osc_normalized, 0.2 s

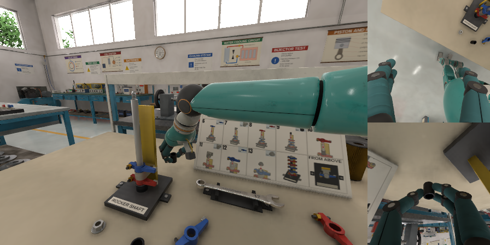R 624 78 54, 47 27 -84, -52 86 -1, 14, tips 0 -17 145, 12 15 147, -12 14 146. L 271 381 344, 0 1 -100, 16 -99 -1, 126, tips 0 75 145, 12 -74 147, -12 -74 147. Base. Head 5 15. Camera 201 8 283, 96 8 -26, 9 -100 0

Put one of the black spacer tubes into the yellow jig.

[0.001, -0.010, 0.019, 0.000, 0.000, -0.007, 1.00, 0.000, 0.000, 0.000, 0.000, 0.000, 0.000, 0.000, 0.000, 0.000, 0.000, 0.000, 0.000, 0.000, 0.000, 0.000, -1.00, 0.000, 0.000, 0.000, 0.000, 0.000, 0.000, 0.000, 0.000, 0.000, 0.000, 0.000, 0.000, 0.000, 0.000]
